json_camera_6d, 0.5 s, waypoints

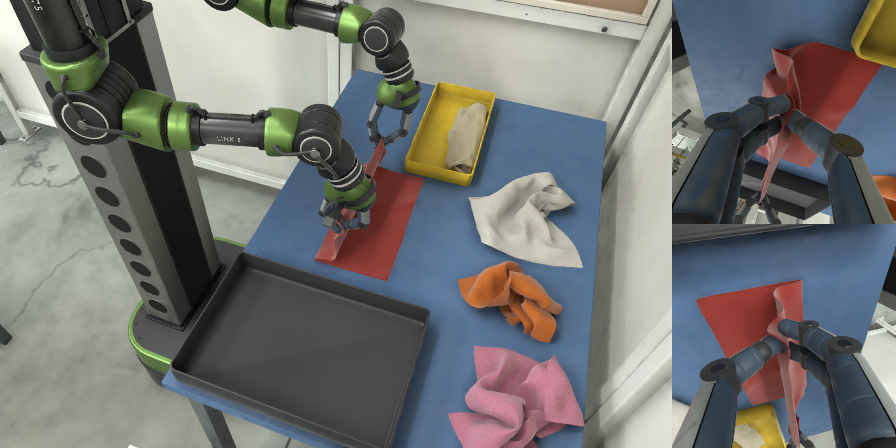R 11 -1 1024, -12 49 86, -91 -39 10, 0, tips 0 -6 145, 12 3 146, -12 4 146. L 101 -184 1182, -25 75 61, 95 31 1, 0, tips 0 5 146, 12 -3 146, -12 -4 148. Base. Camera 892, 0 -66 -75
{"right": {"position": [0.011, -0.001, 1.024], "rotation": [-0.388, 0.776, -0.498, -0.914, -0.394, 0.100], "gripper": 0.000, "thumb": [0.000, -0.006, 0.145], "index": [0.012, 0.003, 0.146], "middle": [-0.012, 0.004, 0.146]}, "left": {"position": [0.101, -0.184, 1.182], "rotation": [0.189, -0.583, 0.790, 0.949, 0.314, 0.006], "gripper": 0.000, "thumb": [0.000, 0.005, 0.146], "index": [0.012, -0.003, 0.146], "middle": [-0.012, -0.004, 0.148]}, "base": [0.000, 0.000, 0.000]}

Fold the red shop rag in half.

{"right": {"position": [0.057, 0.039, 1.042], "rotation": [-0.386, 0.773, -0.503, -0.892, -0.453, -0.011], "gripper": 0.000, "thumb": [0.000, 0.016, 0.133], "index": [0.012, -0.014, 0.137], "middle": [-0.012, -0.011, 0.137]}, "left": {"position": [0.146, -0.145, 1.201], "rotation": [0.194, -0.617, 0.763, 0.920, 0.384, 0.077], "gripper": 0.000, "thumb": [0.000, -0.019, 0.131], "index": [0.012, 0.013, 0.138], "middle": [-0.012, 0.016, 0.136]}, "base": [0.000, 0.000, 0.000]}
